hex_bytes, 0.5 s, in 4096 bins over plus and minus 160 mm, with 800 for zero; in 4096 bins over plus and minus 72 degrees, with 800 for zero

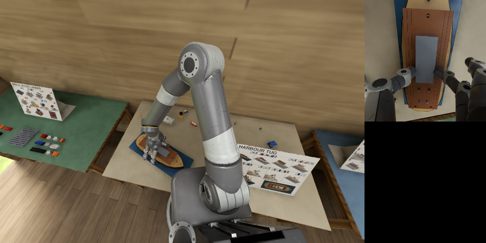R -160 812 349, 0 100 1, -54 0 -84, 37, tips 0 -32 175, 30 95 176, 0 29 177, -30 99 175. Base. Camera 926, 0 82 57, 100 0 0

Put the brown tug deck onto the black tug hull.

802801889800800800DA7800800800800800800800800800800800800800800800
